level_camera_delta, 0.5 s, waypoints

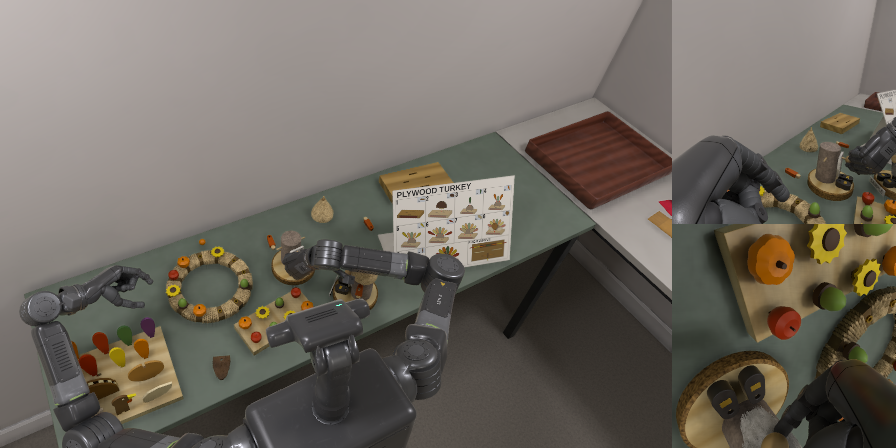R -10 1267 968, -7 50 86, -66 62 -42, 8, tips 16 31 124, 16 63 125, 7 45 63, -10 43 56, -22 42 51. L -381 1112 724, 75 65 7, -16 30 -94, 27, tips 15 -18 124, 15 -76 126, 6 -44 74, -10 -40 66, -22 -39 60. Base. Camera 1374, 6 75 66, 100 -7 0

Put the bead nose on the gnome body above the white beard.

R496499505500500500492t501513496i502487496m500499500r500500500l500500500 L500500500500500500499t500500500m500500500r500500499l500500500 B500500500
